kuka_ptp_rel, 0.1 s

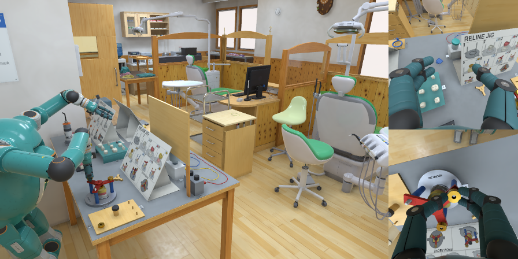R joints 86 58 -61 126 91 -95 -13, 364 -127 101, 1 0 -100, -15 99 0, 17, tips 0 -18 145, 12 17 146, -12 15 146. L joints 89 84 -45 138 -117 83 -13, 484 215 314, 82 -5 -57, -3 -100 5, 73, tips 0 46 145, 12 -45 147, -12 -44 147. Torso joints 466. Base. Camera 549 -1422 801, 26 90 -35, 96 -28 -1

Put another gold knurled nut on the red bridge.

R: PTP_REL {A1 -0.24, A2 0.15, A3 0.22, A4 0.12, A5 0.03, A6 0.13, A7 11.76}
R: GRIP(1.7)
L: GRIP(73.7)
